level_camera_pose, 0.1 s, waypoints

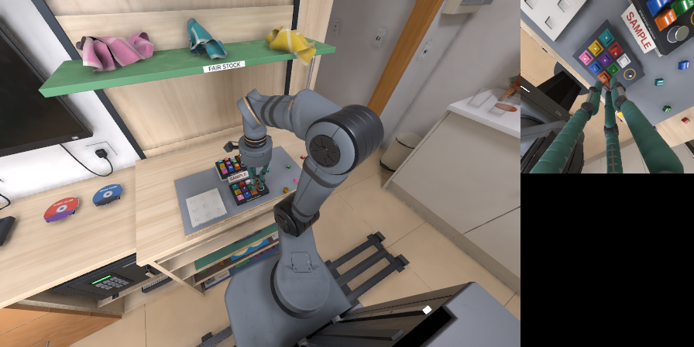R -14 507 408, 0 100 0, -47 0 88, 19. Base. Head -24 48. Camera 581, 0 74 67, 100 0 0
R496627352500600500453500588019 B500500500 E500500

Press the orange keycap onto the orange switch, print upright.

R494628350500600500455500590014 E501500
